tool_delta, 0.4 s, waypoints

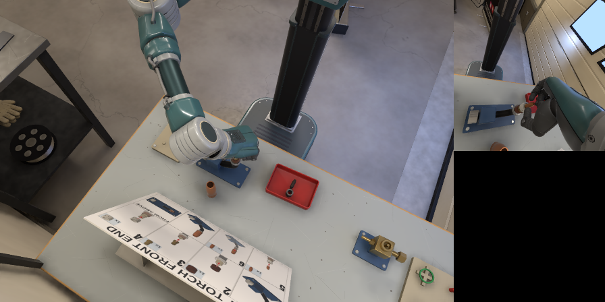R 22 711 324, 1 100 0, 87 -1 50, 8, tips 18 30 106, 18 63 108, 7 43 74, -10 40 66, -21 39 59. Camera 863, 0 91 42, 100 1 0

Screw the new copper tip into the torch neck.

R500500500500500502492t499505500i501492500m500500500r500500500l500499499
